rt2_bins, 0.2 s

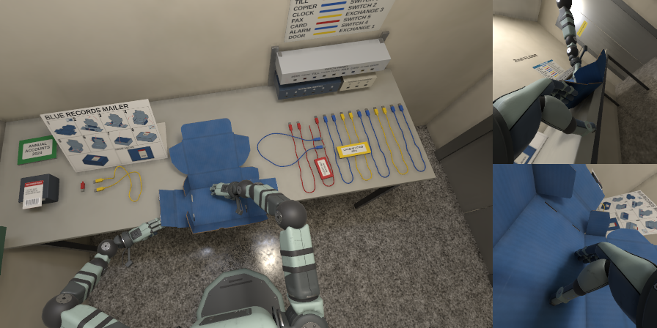R 560 -32 863, 2 2 -100, 44 90 3, 81, tips 13 -8 104, 17 88 105, 3 85 105, -10 90 102. L 464 246 887, 22 -58 -79, -27 74 -61, 60, tips 13 -3 105, 18 -76 105, 3 -75 105, -10 -76 102. Base. Camera 234 -78 2084, 35 -6 -94, -19 -98 0

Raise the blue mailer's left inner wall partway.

0 128 128 128 128 128 128 0 128 128 128 128 128 128 128 128 128 128 128 128 141 118 150 140 134 109 65 128 128 128 128 128 128 128 128 128 128 128 128 128 128 128
